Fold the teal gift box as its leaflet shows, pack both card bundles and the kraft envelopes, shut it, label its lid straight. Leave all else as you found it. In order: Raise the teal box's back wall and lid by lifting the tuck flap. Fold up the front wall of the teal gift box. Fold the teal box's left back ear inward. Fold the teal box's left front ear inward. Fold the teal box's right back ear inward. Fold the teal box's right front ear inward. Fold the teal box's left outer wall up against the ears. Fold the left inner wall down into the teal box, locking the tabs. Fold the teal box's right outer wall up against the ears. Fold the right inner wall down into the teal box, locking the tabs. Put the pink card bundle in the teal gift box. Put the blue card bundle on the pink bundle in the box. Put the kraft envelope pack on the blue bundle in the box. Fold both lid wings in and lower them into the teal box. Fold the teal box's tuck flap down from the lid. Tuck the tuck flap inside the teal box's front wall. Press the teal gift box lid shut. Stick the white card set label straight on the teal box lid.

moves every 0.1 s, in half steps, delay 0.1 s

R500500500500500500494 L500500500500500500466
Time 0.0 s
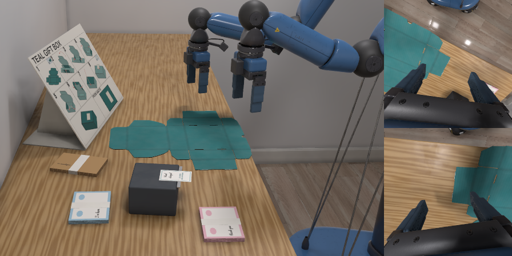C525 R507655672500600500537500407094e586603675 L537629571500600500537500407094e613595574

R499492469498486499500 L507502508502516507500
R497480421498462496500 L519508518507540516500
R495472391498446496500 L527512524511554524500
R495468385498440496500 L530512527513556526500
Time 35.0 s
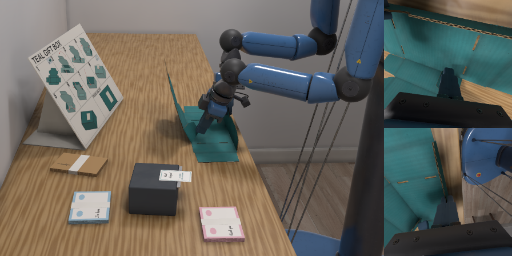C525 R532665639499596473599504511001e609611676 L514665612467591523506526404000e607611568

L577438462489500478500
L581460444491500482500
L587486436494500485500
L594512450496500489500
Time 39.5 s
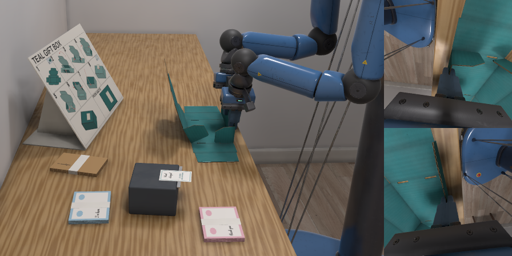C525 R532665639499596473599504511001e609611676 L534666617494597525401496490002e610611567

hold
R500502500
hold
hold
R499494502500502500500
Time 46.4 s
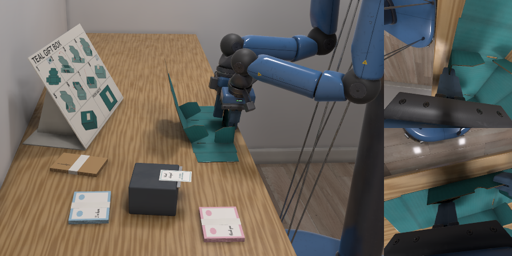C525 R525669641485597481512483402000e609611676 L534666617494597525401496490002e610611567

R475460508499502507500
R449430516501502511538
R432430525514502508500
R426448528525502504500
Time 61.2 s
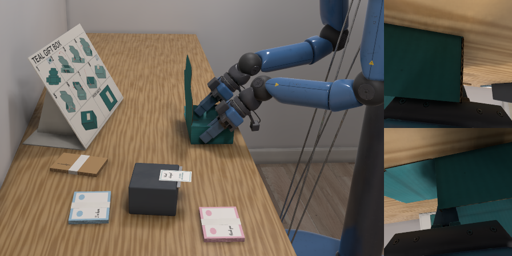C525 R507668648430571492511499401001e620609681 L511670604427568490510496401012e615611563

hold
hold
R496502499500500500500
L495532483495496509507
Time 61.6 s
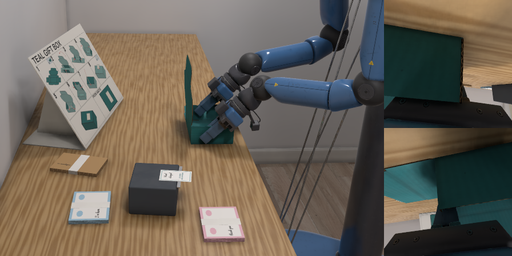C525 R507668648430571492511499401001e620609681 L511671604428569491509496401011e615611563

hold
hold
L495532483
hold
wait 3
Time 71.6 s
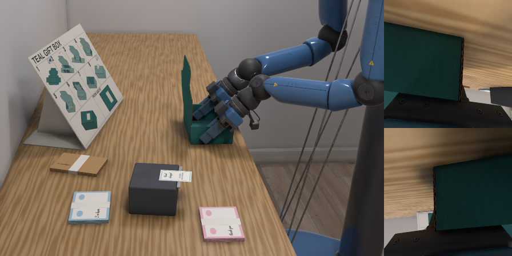C525 R505671647428569493513504401011e618609681 L511671603429570491512500401010e615611564

R496498502493504502500
R494498501 L496502499
hold
L500504497500500503500
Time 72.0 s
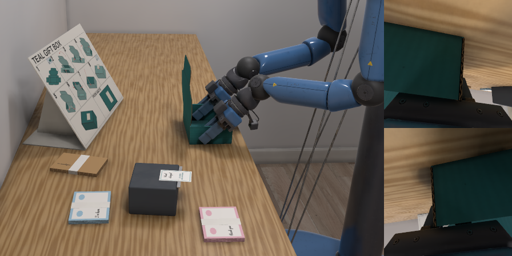C525 R505670647428569491511500401024e619609681 L510670604428569492511500401024e615611563

hold
hold
R515454504505500504497 L515456497495500503500
R534410509509500508500 L532412492489500507540
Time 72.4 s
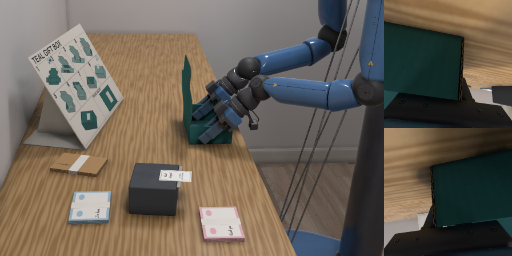C525 R505670647428569492511500401024e621608682 L510670603428569491511499401024e617611562

R561408520507500508500 L544404474493502512540
R583432531 L554426446496504512540
R598456538500500497500 L557466420495502509540
R601472540 L554502410495498503540
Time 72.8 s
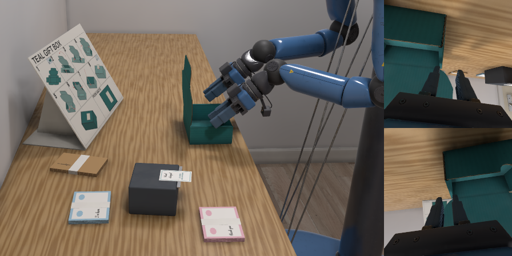C525 R520652652425566494512504401021e637601691 L520652595423563490509495401051e631608552

R582480535500498497500 L542528431493496497536
R556486527 L530538463491496492500
R527494514 L514526486
R506498505 L504510495
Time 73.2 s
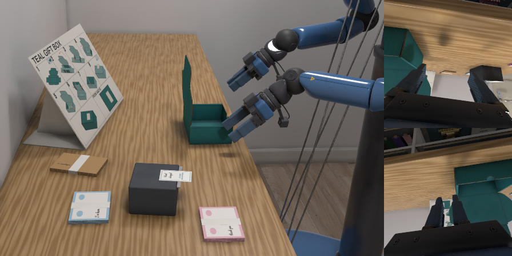C525 R535648658427568493513504401021e648594697 L528657583424564485511489401094e638605548

hold
hold
hold
hold
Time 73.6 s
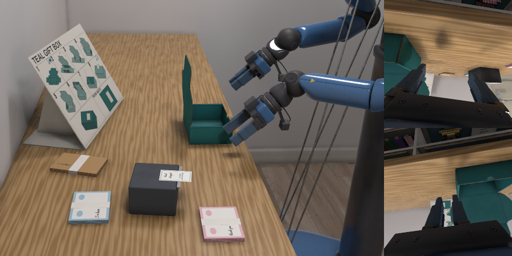C525 R536647659427568493513504401021e649593698 L529658583425564484511489401094e638605548

R503502500
L502500501
R502502501
hold
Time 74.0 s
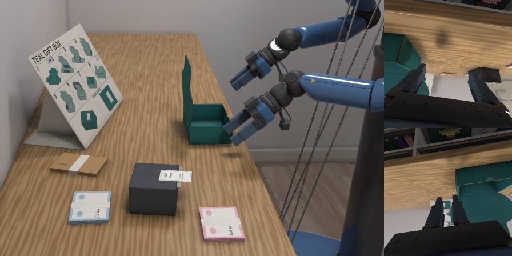C525 R536648659427568493513504401021e649593698 L529658583425564484511489401094e638605548

hold
L500500500
B500505497
B500513492
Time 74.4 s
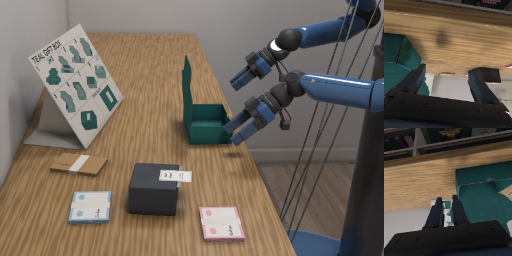C525 R537648659427568493512504401021e650593697 L529658583425564484511488401094e638605547

B500523486
L501500493501500498500 B500532481
B500540476
B500546473
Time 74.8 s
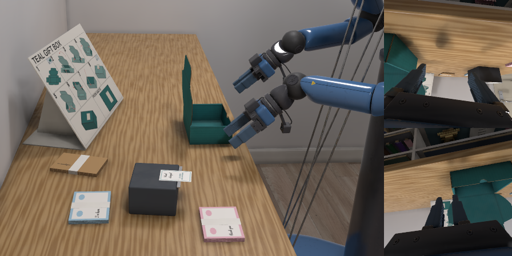C525 R540648651426568497507504400021e655593683 L528658575425565488505488401094e635605534

B500550471
B500552469
B500552468
B500550469
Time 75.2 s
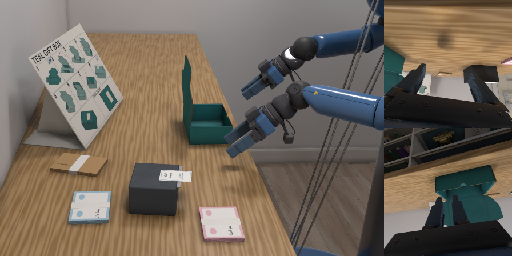C525 R545648636427568504498504400021e663593657 L526658562424565496496489401094e629605511

B501547471
B501543474
B500537477
B499529482
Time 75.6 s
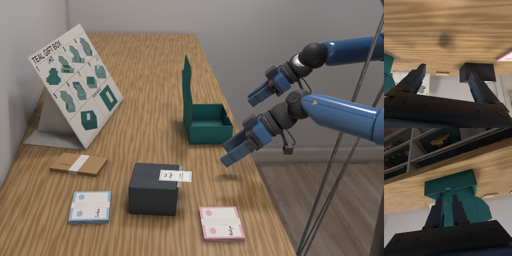C525 R548648623427568511489504401021e667593635 L523658550424565502488489401094e621605492

B500520487
B500511493
hold
hold
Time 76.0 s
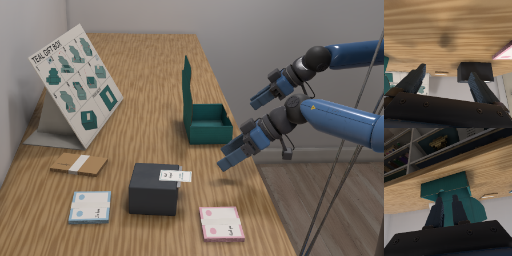C525 R549648619428568513487504401021e668593628 L522658547424565504485489402094e619605486

hold
hold
hold
hold
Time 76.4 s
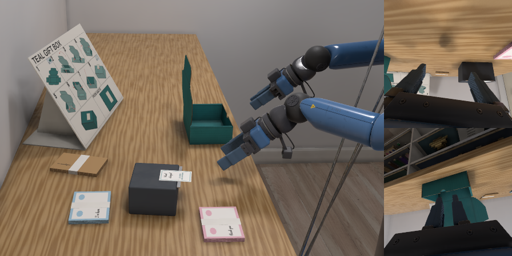C525 R549648620427568512487504401021e668593629 L522658548424565504485489402094e619605487

hold
hold
hold
L500502497490520490500
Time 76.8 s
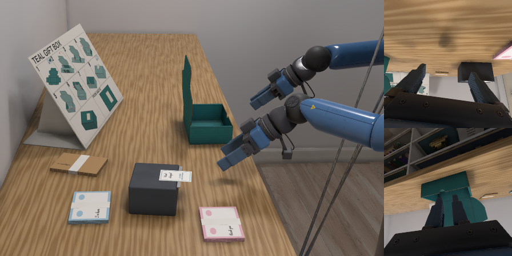C525 R549648620427568512487504401021e668593628 L522658548424565504485489402094e619605486

L498502490479540478500
L496500476478542477500
L493500464478538477500
L494500454479538475500
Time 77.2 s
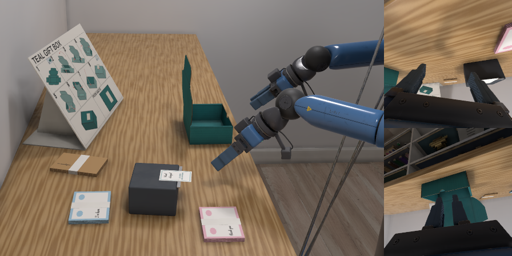C525 R549648619427568512487504401021e668593628 L521658543438578512456479413094e625605494

L493498445479540475500
L493500435479542475500
L494498424478546477500
L496498412478552477500
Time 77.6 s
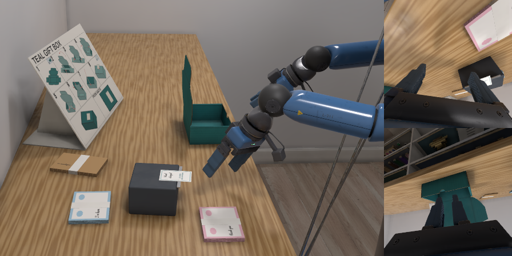C525 R549648620427568512487504401021e668593628 L520658529458589516427477435094e623607507

L501496403478558480500
L506494400479560481500
L510500405484554485500
L511508416487548487500
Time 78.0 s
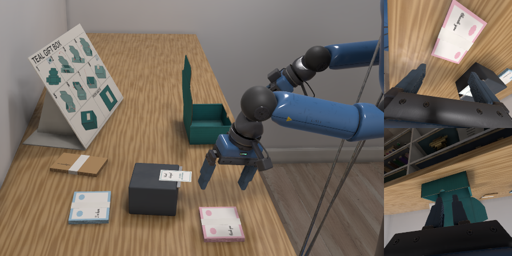C525 R549648620427568512487504401021e668593628 L520657510476596517406482470094e614610513

L509518441491534492500
L505524471494516495500
L503520490
hold
